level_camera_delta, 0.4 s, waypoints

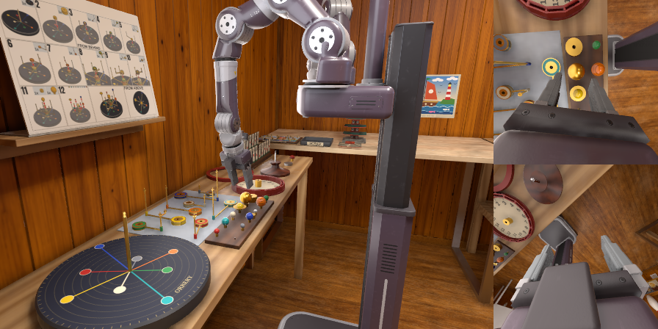R 310 129 1469, 0 100 0, 75 0 67, 94. L -16 320 1016, 19 94 28, 82 0 -57, 52. Base. Camera 426, 0 24 97, 100 0 0

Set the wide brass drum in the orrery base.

R500501502500500500500 L528533564507471497500
